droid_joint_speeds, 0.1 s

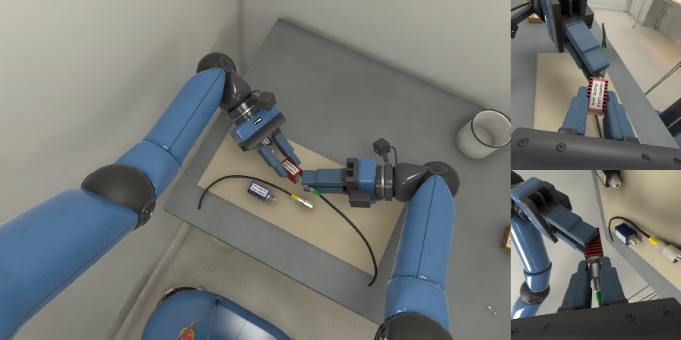R joints -4 34 37 67 -100 165, 517 16 112, -36 88 -31, -5 -34 -94, 17. L joints 5 32 43 59 -105 65, 528 69 102, -31 -86 -41, -94 34 0, 24. Torso joints 762. Base. Camera 268 3 871, 27 14 -95, 48 -88 0

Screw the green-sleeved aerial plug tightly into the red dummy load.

[0.00, -0.01, 0.02, 0.00, 0.00, 0.01, 0.66, 0.00, 0.00, 0.01, 0.00, 0.00, 0.00, 1.00, 0.000, 0.000, 0.000, 0.00]
